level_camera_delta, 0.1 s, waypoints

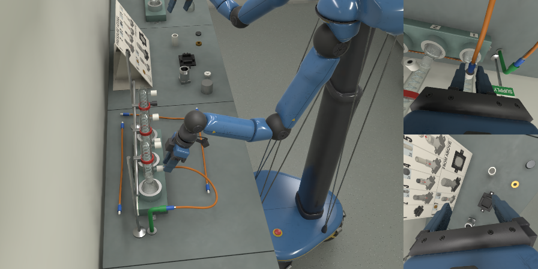R -104 1130 2046, -37 93 6, 73 25 64, 94. L -106 1219 1091, -44 90 -6, 13 0 -99, 27. Base. Camera 2213, 1 70 72, 100 -1 0

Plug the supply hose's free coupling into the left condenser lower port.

R500500500 L501501499499500505500 B500500500
